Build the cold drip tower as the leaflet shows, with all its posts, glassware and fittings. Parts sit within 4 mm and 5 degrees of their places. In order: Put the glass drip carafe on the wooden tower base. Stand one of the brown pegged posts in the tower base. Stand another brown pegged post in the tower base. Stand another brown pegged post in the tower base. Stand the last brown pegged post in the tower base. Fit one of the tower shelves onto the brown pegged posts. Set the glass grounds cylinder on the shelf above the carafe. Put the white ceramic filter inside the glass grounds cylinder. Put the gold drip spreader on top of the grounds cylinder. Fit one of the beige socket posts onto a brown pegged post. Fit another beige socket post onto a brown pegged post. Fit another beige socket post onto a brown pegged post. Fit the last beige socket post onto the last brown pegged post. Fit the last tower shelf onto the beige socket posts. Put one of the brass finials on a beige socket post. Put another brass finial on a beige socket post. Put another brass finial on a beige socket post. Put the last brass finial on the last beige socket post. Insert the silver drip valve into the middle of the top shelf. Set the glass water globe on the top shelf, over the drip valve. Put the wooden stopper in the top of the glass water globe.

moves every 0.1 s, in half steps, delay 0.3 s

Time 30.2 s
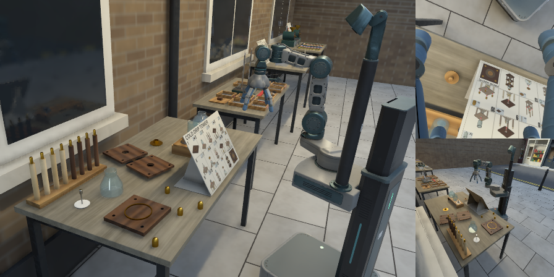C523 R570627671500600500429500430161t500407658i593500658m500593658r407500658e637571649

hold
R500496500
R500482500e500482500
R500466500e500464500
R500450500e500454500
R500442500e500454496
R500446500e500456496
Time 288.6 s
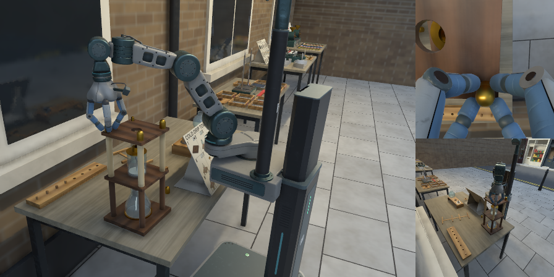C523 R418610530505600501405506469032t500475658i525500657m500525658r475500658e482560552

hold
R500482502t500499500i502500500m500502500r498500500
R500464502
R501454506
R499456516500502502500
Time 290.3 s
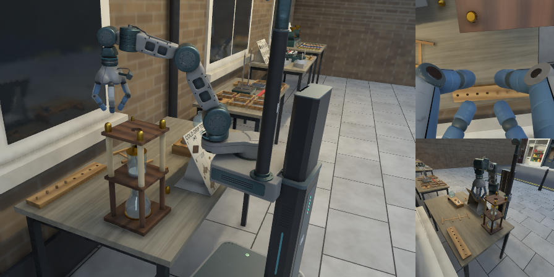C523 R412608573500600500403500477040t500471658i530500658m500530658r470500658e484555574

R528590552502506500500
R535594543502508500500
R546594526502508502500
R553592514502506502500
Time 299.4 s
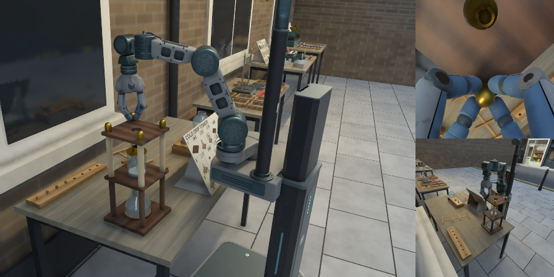C523 R434610560505600498414506550019t500482657i519500656m500520657r481500656e500554552

Rt500497501i503500500m500503500r497500500
Rt500495501i505500500m500505500r495500500
Rt500493500i507500500m500506500r493500500
Ri505500501r495500501
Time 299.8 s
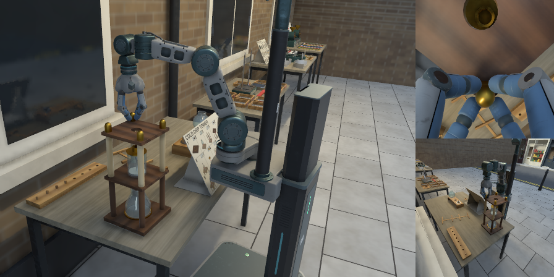C523 R434611560505600498414506550023t500480657i521500657m500522657r479500657e500554552

Rt500497501
Rt500499501
hold
hold
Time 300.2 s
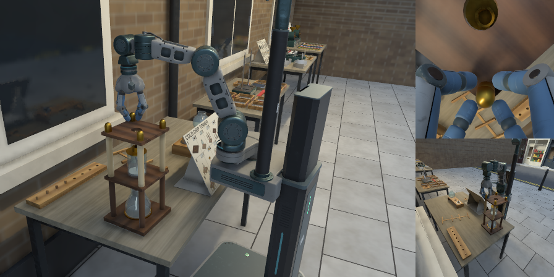C523 R434611560505600498414506550036t500473658i527500657m500528657r473500657e500554552

R500484500t500494500i506500500m500505500r494500500
R500466500t500489500i511500500m500511500r489500500
R501452506t500490500
R503450514
R505464539
R507482565498500502500
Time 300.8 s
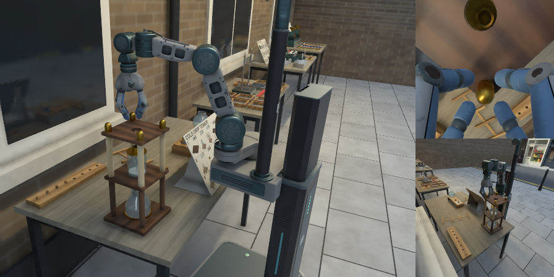C523 R434606560505600498414505550051t500465658i534500658m500534657r466500657e501552555

R508496591500502502500
R511506603502502502500
R517516608502500502500
R521526606502500504500
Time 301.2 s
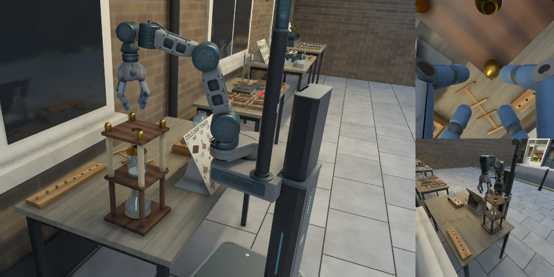C523 R435600570504600498414505550058t500462658i538500658m500538657r462500657e501551561

R526534602
R528540599502500504500
R528546595502500504500
R532550593
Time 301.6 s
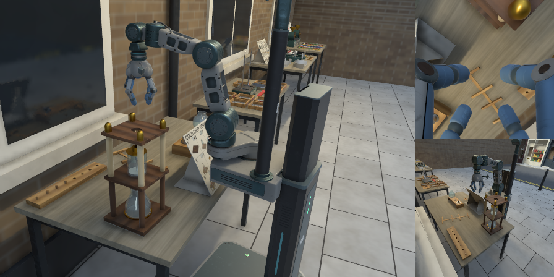C523 R439604592502600499414502551058t500462658i538500657m500539657r462500657e504550567

R534552591502502502500
R535556589
R537558585
R537558585
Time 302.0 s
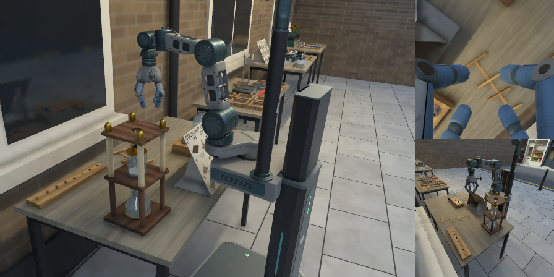C523 R445614612500600499414500551058t500462658i538500657m500539657r462500657e505550573

R537560585
R537560583
R537560583
R535560585
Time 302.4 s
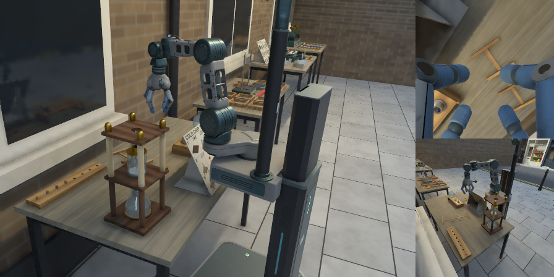C523 R452626630500600500414500551058t500462658i538500657m500539657r462500657e503550582

R537562585
R537562583
R537560581500502500500
R535560583
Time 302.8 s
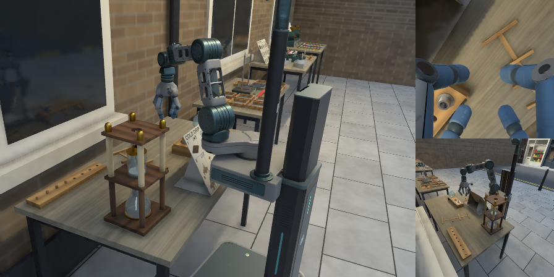C523 R460639648500600500414500551058t500462658i538500657m500539657r462500657e500553594

R535562583e490534573
R537564581
R537562581
R537562583
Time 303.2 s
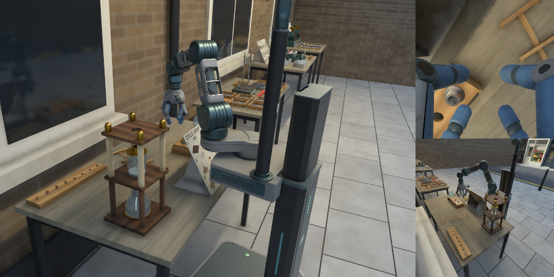C523 R468652665500600499415500552058t500462658i538500657m500539657r462500657e498558610

R536562579
R532556573
R525542556
R517528540
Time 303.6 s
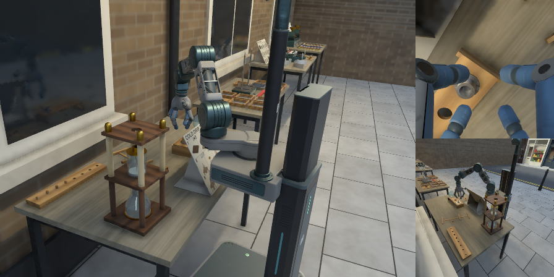C523 R476666683500600499415500552058t500462658i538500657m500539657r462500657e498566627

R508514519
hold
hold
hold
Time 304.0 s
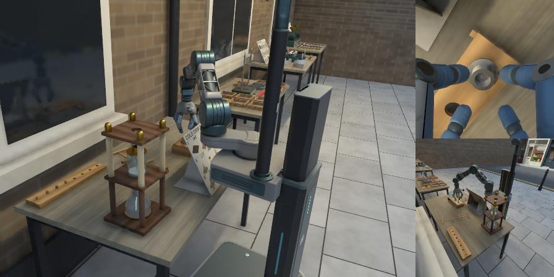C523 R480674693500600499415500552058t500462658i538500657m500539657r462500657e499571636

R498512500
R498528500
R498546500
R500556500
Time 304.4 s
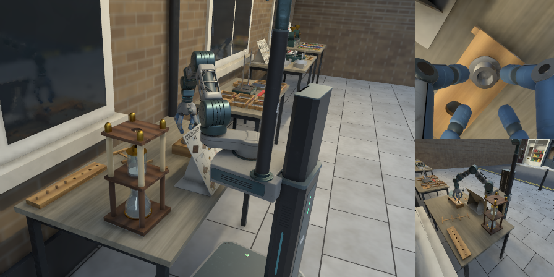C523 R481674694500600500415500552058t500462658i538500657m500539657r462500657e499571636

R500552500
R500536500
R500518500
hold
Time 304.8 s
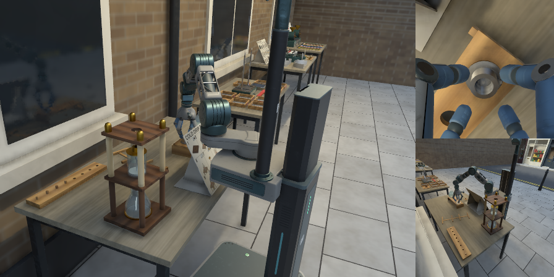C523 R480684694500600499415500552058t500462658i538500657m500539657r462500657e497576640

hold
Rt500507500i494500500m500495500r506500500
Rt500513500i488500500m500489500r512500500
Rt500513500i488500500m500489500r512500500
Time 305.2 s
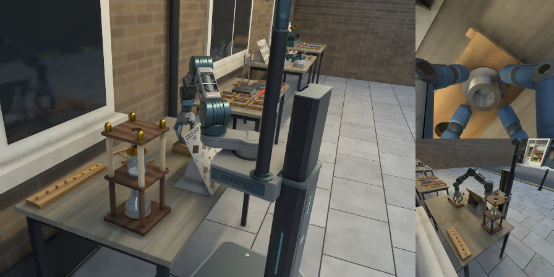C523 R480688694500600500415500552058t500462658i538500657m500539657r462500657e497577641

Rt500506500i488500500m500489500r512500500
Rt500500499i495500500m500496500r505500500
Rt500504498i497500498m500498499r504500498
Rt500509497i491500495m500492496r509500495
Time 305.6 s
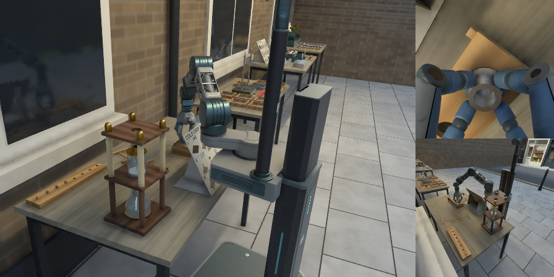C523 R480688694500600500415500552036t500473658i527500658m500528658r472500658e497577641

Rt500512496i485500493m500486494r515500493
Ri484500493m500485494r516500493
Rm500485494
hold
hold
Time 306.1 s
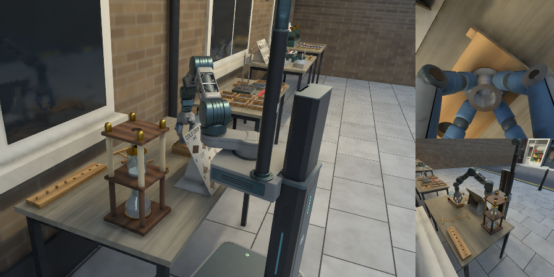C523 R480688694500600500415500552034t500475657i526500657m500528657r473500658e497577641

R500482500
R500460500
R500432500
R500410498
R495398484e508458447
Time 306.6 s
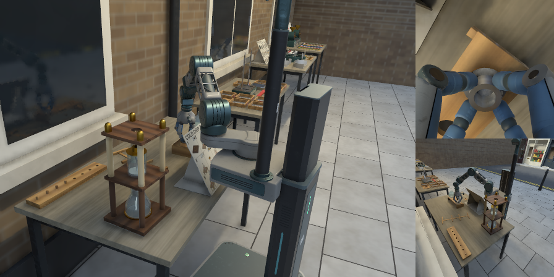C523 R480684694500600500415500552034t500475657i526500657m500527657r473500658e498575639

R489398467500498500500
R480404446500496500500
R475416434500496498500
R472426423498496498500
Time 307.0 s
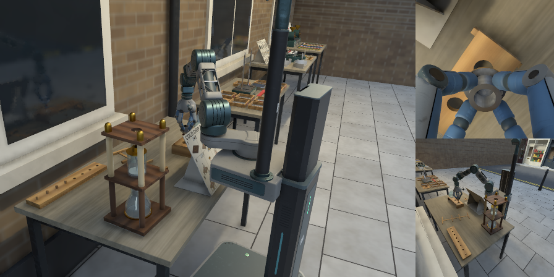C523 R479664690499600500414499552034t500475657i526500657m500527657r473500657e499566629

R469432415498496500500
R469436411498496500500
R469440409498494500500
R468442407498494500500
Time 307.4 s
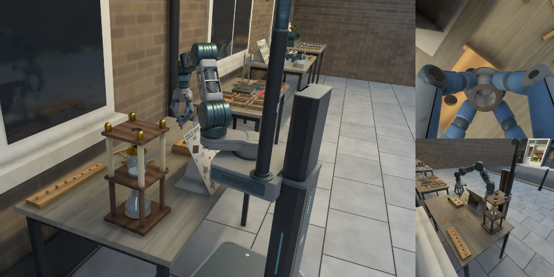C523 R474648675500600500413499549034t500475657i526500657m500527657r473500657e500557612

R468444407498494500500
R469442409500494500500
R471442409500494500500
R474440407498494500500
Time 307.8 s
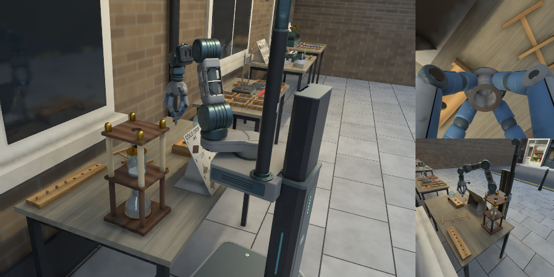C523 R467636656499600500411499545034t500475657i526500657m500527657r473500657e502552595

R476440408498494498500
R475440410498494498500
R475440410498492500500
R477438410498492500500
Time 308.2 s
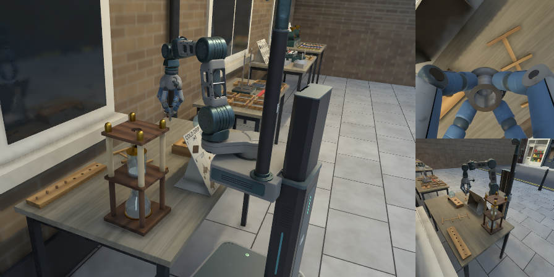C523 R462623637500600501409500542034t500475657i526500657m500527657r473500657e507549581

R479436410500492500500
R479436410500492500500
R482438408498492500500
R481438410498492500500
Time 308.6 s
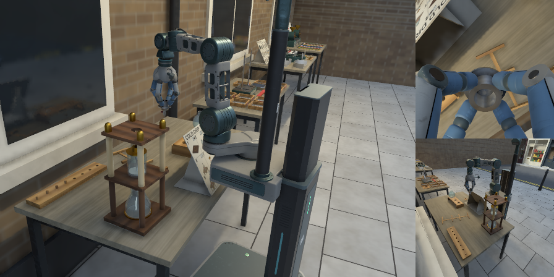C523 R457610618500600501407500537034t500475657i526500657m500527657r473500657e512548571

R482438408500492500500e504500472
R482440406500492500500
R480446402498492500500
R480450404498492500500
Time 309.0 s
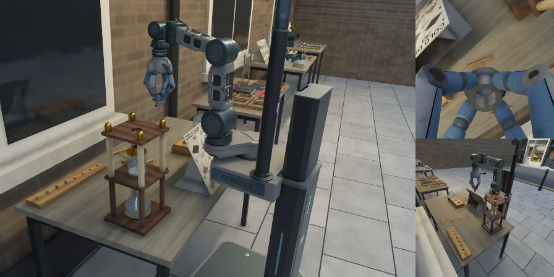C523 R453597598500600501405499531034t500475657i526500657m500527657r473500657e515548564

R480454402498492500500
R481462396498492500500
R479470394498492500500
R477482394498492500500
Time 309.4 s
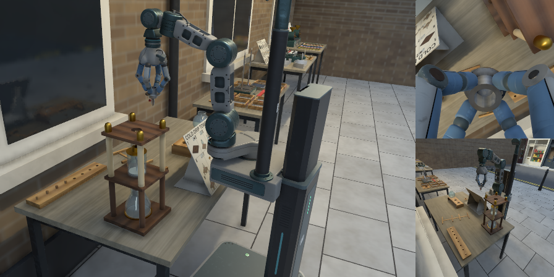C523 R449587578500600500403500526034t500475657i526500657m500527657r473500657e514548560

R477496392500492500500
R479514394500494500500
R480530398498494500500
R483548420498494502500
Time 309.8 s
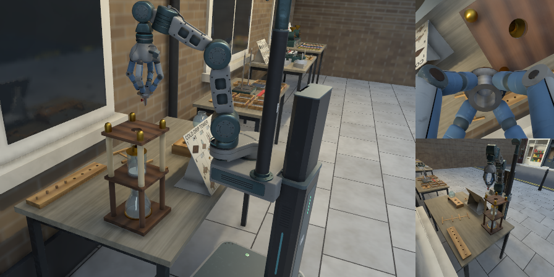C523 R445582555500600501402500521034t500475657i526500657m500527657r473500657e509549556

R488562447498494502500
R494570473e518500479
R497568492m500485493
R500554500
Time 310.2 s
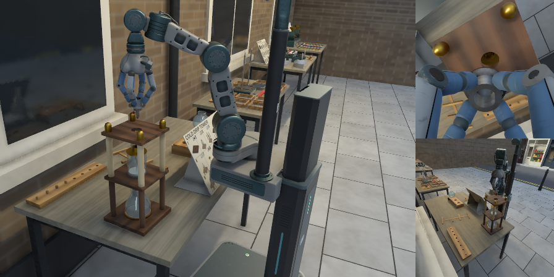C523 R442592538500600500401500517034t500475657i526500657m500527657r473500657e509550550

R500536502
R500518504
R500506500
hold
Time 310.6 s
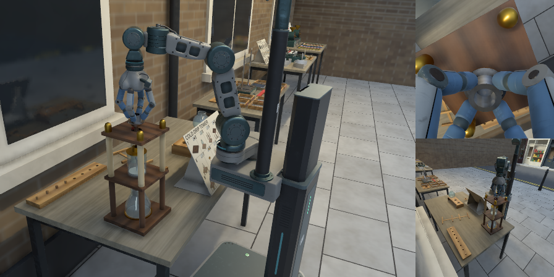C523 R441603537500600500401500516034t500475657i526500657m500527657r473500657e512550548

hold
hold
R500502502
R500504504
R500504504
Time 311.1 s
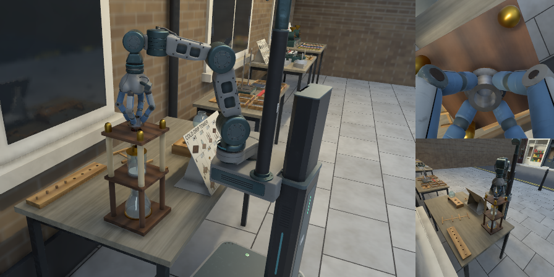C523 R441604537500600500401500516034t500475657i526500657m500527657r473500657e512550547

R500502502
R500504500t500509496i485499493
R500508500i485499493
R500510500i485499493r516499492
